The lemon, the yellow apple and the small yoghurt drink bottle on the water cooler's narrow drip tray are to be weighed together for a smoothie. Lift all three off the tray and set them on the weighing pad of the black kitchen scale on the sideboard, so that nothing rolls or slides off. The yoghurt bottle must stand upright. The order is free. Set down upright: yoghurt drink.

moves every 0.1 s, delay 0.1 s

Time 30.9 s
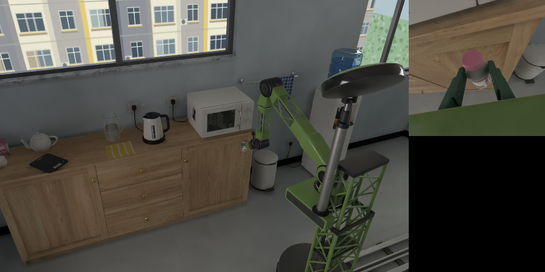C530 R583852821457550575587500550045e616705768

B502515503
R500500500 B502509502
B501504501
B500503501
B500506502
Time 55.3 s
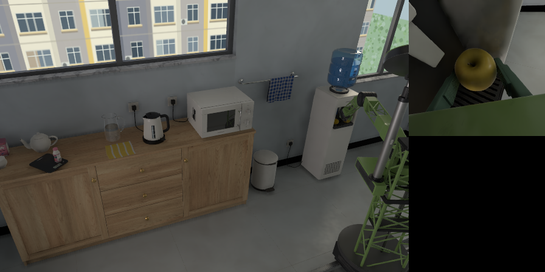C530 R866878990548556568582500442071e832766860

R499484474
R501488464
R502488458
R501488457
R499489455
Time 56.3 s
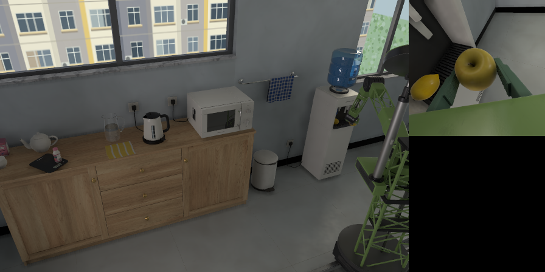C530 R864865949546556569583501444071e832728851

R493490449500499500500
R492490450
R492491450500499499500
R492491450
R493491451499499500500
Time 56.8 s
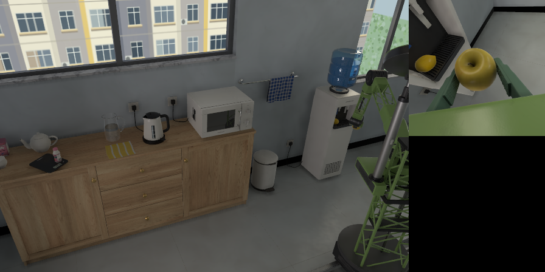C530 R860860921545556570584500446071e831713846

R493491454
R495493464
R496495476500500500500
R498498487
hold
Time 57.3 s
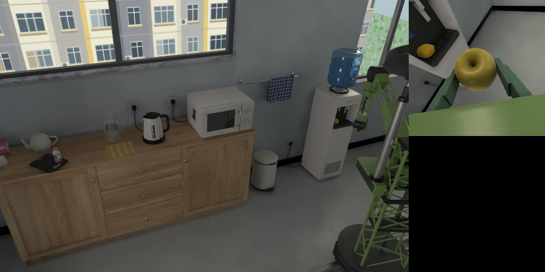C530 R857856900544556570585500447071e829705842

hold
hold
hold
B498502501
B496507503
B495512505
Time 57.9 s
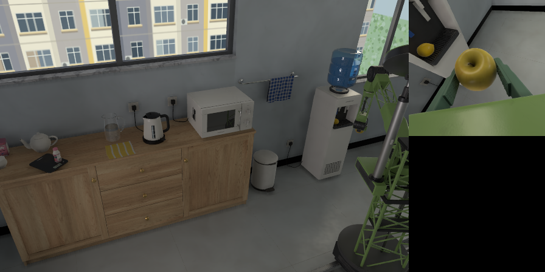C530 R857856898544556570585500447071e828705841

B493517507
B491522509
B488526511
B487530513
B486535515
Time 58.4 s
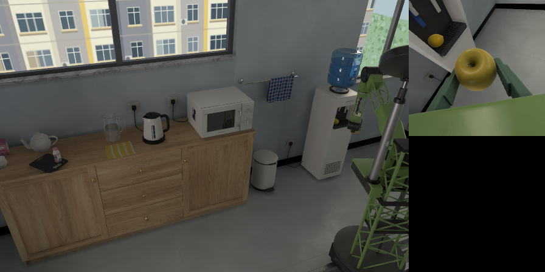C530 R840856895542556571586500450071e813705837

B484540516
B483544518
B482548519
B482551521
B482554522
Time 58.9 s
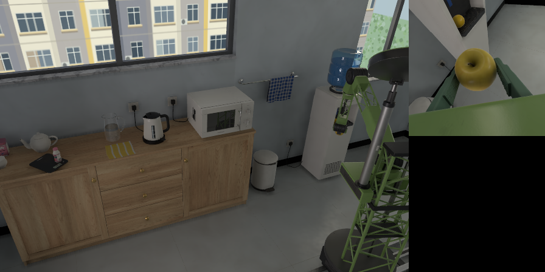C530 R803856887537556574589500455071e780705828

B482558523
B482561524
B482563525
B483565525
B484567526
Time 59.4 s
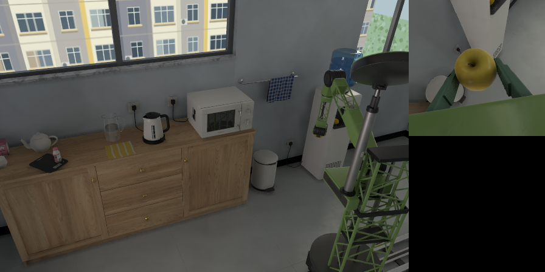C530 R751856874530556577593500464071e734705813

B485568527
B486569527
B487569526
B489569526
B491569526
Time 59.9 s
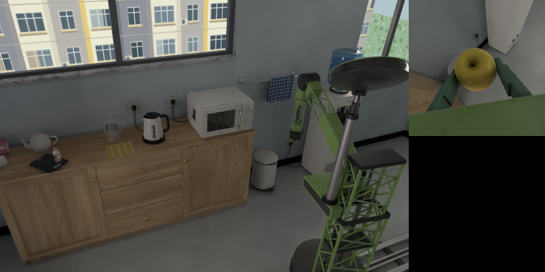C530 R693856858522556580596500473071e682705795

B493567525
B494565525
B495563524
B497561523
B498558522
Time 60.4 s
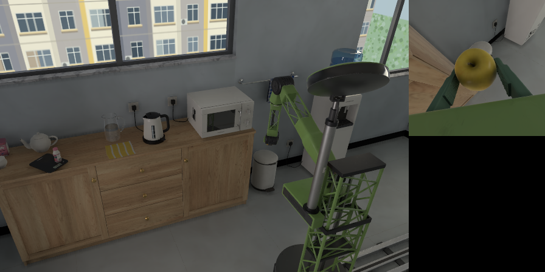C530 R637856840514556582598500482071e632705776

B498555521
B499551520
B501547518
B502542516
B502538514
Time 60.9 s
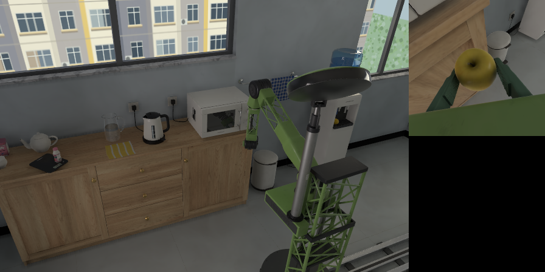C530 R592856824508556582600500490071e593705760

B501533513
B501529511
B502524509
B502518507
B501513506
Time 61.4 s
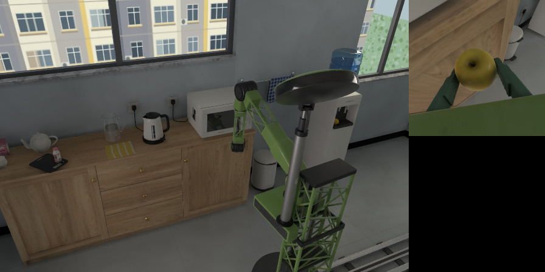C530 R566856813504556583600500495071e569705750

B501508503
hold
B500503501
B500508504
B501515506
